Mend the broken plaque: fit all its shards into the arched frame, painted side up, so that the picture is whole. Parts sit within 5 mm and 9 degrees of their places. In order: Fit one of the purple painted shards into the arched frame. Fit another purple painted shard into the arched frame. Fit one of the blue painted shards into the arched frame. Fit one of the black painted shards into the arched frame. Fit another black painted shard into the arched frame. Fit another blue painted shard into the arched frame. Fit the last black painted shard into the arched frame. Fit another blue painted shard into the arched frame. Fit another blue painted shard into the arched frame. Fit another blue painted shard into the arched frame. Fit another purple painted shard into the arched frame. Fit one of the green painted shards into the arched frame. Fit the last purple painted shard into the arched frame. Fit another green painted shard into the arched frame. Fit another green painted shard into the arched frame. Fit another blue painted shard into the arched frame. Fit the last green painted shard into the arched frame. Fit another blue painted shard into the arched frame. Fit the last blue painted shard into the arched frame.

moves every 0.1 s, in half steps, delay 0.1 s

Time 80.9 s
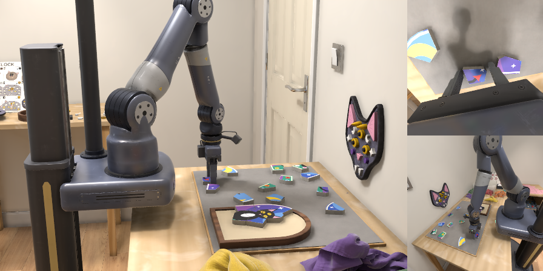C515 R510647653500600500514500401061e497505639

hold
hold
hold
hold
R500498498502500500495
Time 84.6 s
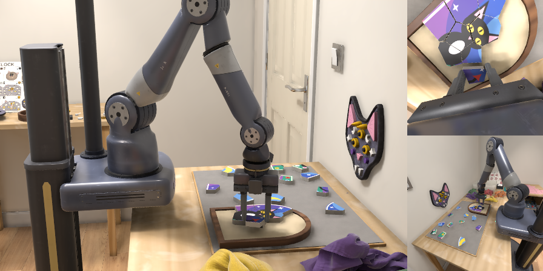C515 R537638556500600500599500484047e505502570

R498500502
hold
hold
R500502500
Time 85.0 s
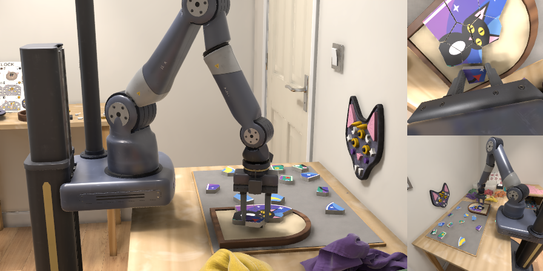C515 R537638556500600500599500484047e506502570

R500506500
R498512500
R498512502
R500510502
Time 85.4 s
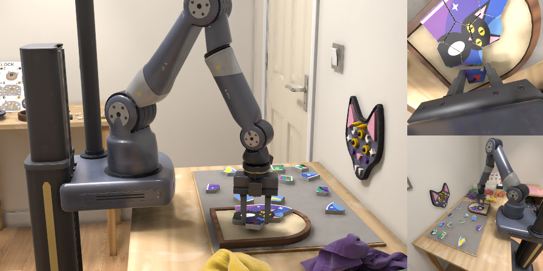C515 R537640556500600500599500484047e507503570

R501508504
R501506504
R500506502
R498504502
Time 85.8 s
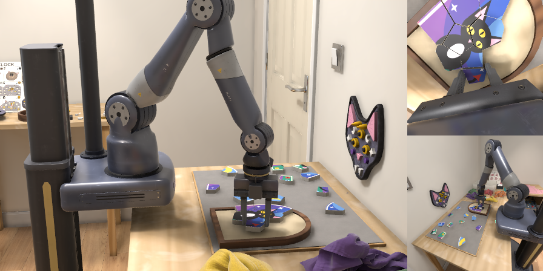C515 R537642557500600500599500484047e508505570

R495502503
R495502503
R498502500
hold
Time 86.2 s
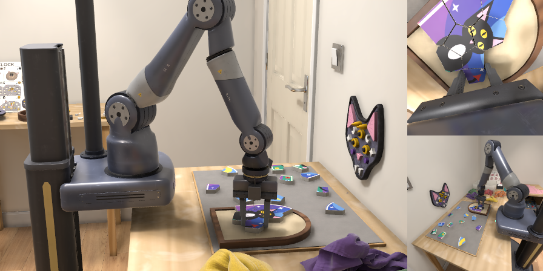C515 R537643557500600500599500484047e509505570

R500500500
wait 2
R500500500500500500510
R500500500500500500506
hold
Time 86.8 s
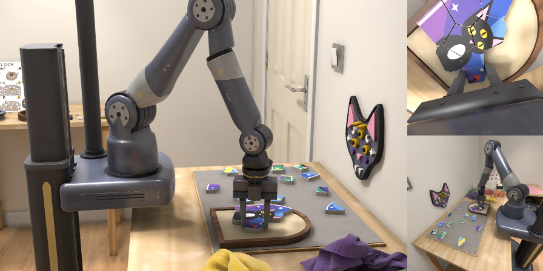C515 R537643557500600500599500484053e509505569

hold
R499488504500496500500
R504468513500488500500
R513462541500468500500
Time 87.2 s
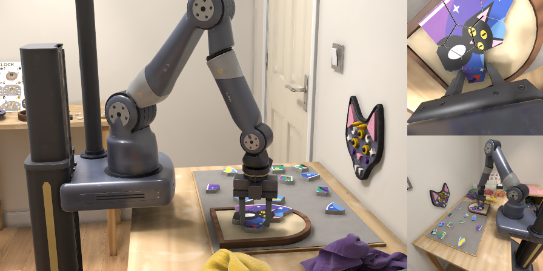C515 R537641558500600500599500486053e509505570

R529470580500438500500
R540482608500414500515
R547492618500404500500
R547498620500402500500
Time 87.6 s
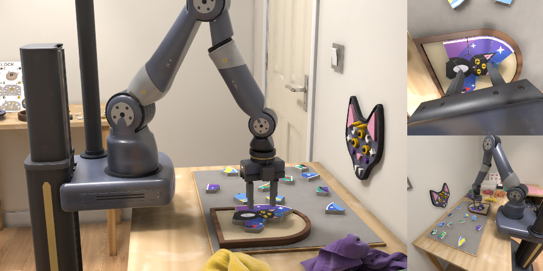C515 R544636576500600500594500535053e507501581

R546502622502402500500
R545506615502406500500
R539514602502416500500
R531520582502434498500
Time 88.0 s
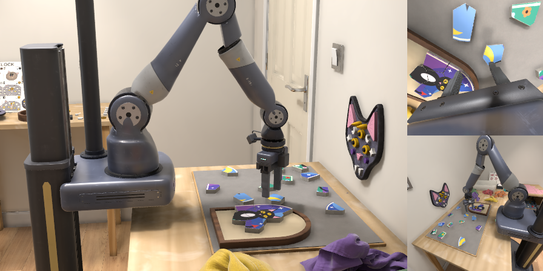C515 R554637601499600499549501587068e512503597

R520526552502458498500
R512522526502478498500
hold
R500502500500498500500
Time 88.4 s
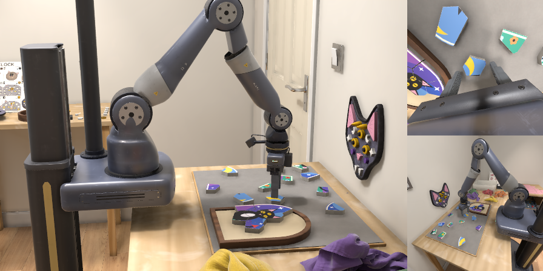C515 R558641611500600500522500597068e517508605

hold
hold
R498504500
R498512500
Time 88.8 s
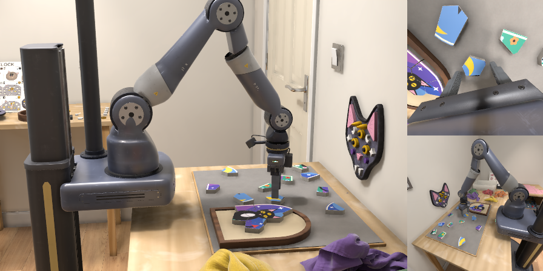C515 R558642611500600500522500598068e517509605

R498516500
R498516498
R498512498
hold
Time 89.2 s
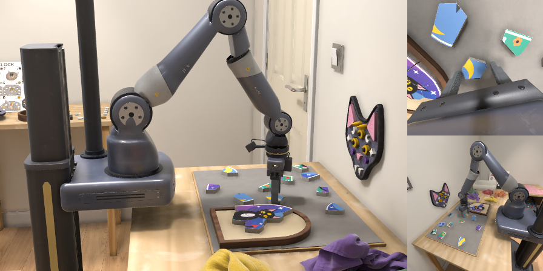C515 R558645611500600500522500598068e519511605

R500500500
R498500500500500500483
hold
hold
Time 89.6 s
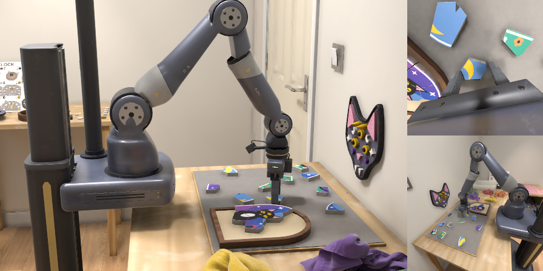C515 R558646611500600500522500598058e520511605

hold
hold
R500498500500500500494
hold
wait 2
